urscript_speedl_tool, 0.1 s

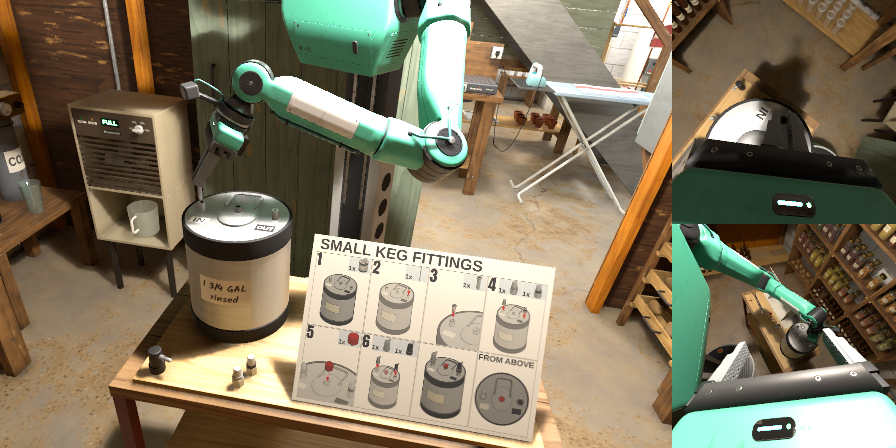R -165 -62 1097, 47 66 -59, -49 -37 -79, 110. L -233 358 775, -48 86 -15, -31 -1 95, 11. Base. Camera 687, 4 49 87, 100 -8 0

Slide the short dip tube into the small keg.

speedl(in_tool([0.000, 0.000, 0.000, 0.00, 0.00, 0.00]), a=5) # right
rq_move(0) # right
speedl(in_tool([-0.013, -0.002, 0.006, 0.06, 0.03, 0.04]), a=5) # left
rq_move(255) # left
set_base([0.000, 0.000, 0.00])
